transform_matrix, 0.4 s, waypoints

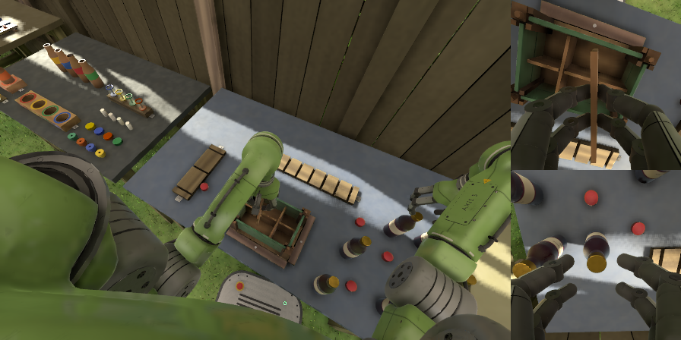R 469 -379 198, 0 0 -100, 20 98 0, 46, tips 19 -31 147, 18 31 147, -18 31 147, -18 -31 147. L 356 88 179, 0 -1 -100, -8 100 -1, 0, tips 19 6 146, 18 -10 146, -18 -9 146, -18 7 146. Base. Camera 97 21 803, 49 17 -85, 32 -95 0
right matrix: -0.979 0.203 -0.004 0.469 0.203 0.979 0.003 -0.379 0.004 0.002 -1.000 0.198; gripper: 0.046; thumb: 0.019 -0.031 0.147; index: 0.018 0.031 0.147; middle: -0.018 0.031 0.147; ring: -0.018 -0.031 0.147
left matrix: -0.997 -0.082 -0.002 0.356 -0.082 0.997 -0.009 0.088 0.003 -0.009 -1.000 0.179; gripper: 0.000; thumb: 0.019 0.006 0.146; index: 0.018 -0.010 0.146; middle: -0.018 -0.009 0.146; ring: -0.018 0.007 0.146
base: 0.000 0.000 0.000

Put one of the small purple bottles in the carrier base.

right matrix: -0.979 0.203 -0.004 0.468 0.203 0.979 0.003 -0.378 0.005 0.002 -1.000 0.185; middle: -0.018 0.031 0.146; ring: -0.018 -0.030 0.147
left matrix: -0.998 -0.065 0.002 0.356 -0.065 0.998 -0.025 0.089 0.000 -0.025 -1.000 0.164; thumb: 0.019 -0.016 0.133; index: 0.018 0.023 0.126; middle: -0.018 0.023 0.126; ring: -0.018 -0.023 0.127
